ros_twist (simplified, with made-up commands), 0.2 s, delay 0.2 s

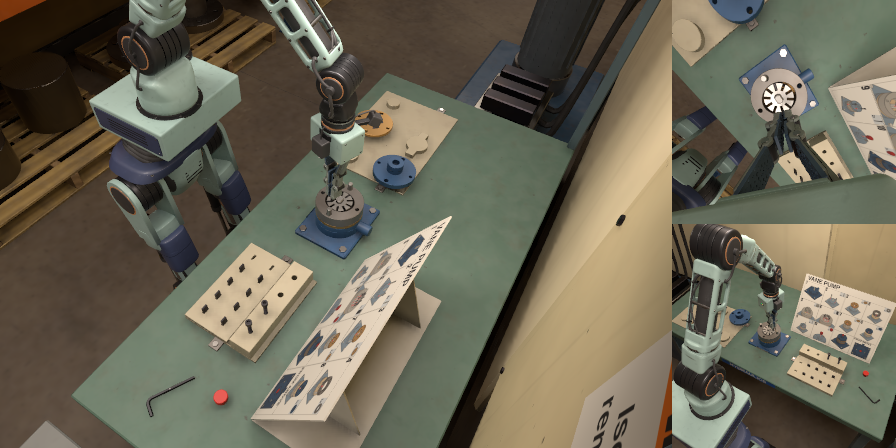R 462 21 139, 0 1 -100, 95 -32 0, 3. Base. Camera 809 -616 924, -29 55 -78, 86 51 4

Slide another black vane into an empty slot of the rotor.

twist: {linear: {x: 0.000, y: 0.000, z: 0.000}, angular: {x: 0.00, y: 0.00, z: 0.00}}
gripper: {position: 0.000}
cmd_vel: {linear: {x: 0.000, y: 0.000}, angular: {z: 0.00}}
